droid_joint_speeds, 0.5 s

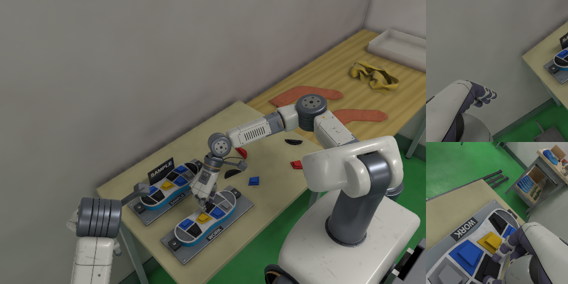R joints 90 30 -101 94 118 -52 -50, 491 -1 52, -1 1 -100, -20 98 1, 12, tips 15 27 124, 16 63 126, 7 45 62, -10 43 56, -22 42 50. L joints 100 78 -61 119 86 -95 40, 451 350 313, 0 0 -100, -100 0 0, 96, tips 15 12 123, 21 -106 124, 4 -106 125, -13 -107 122, -28 -104 102. Torso joints 658. Camera -57 443 1010, 55 -48 -68, -69 -73 -4

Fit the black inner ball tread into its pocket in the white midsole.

[0.06, 0.01, 0.01, 0.03, 0.08, 0.01, 0.00, 0.79, -0.001, -0.031, 0.004, -0.003, 0.037, 0.007, 0.000, -0.001, 0.003, 0.000, 0.000, 0.000, 0.000, -0.001, 0.002, 0.01, 0.00, 0.01, -0.01, 0.01, -0.01, 0.00, 0.00, 0.000, 0.000, 0.000, 0.000, 0.000, 0.000, 0.000, 0.000, 0.000, 0.000, 0.000, 0.000, 0.000, 0.000, 0.000, -0.005]
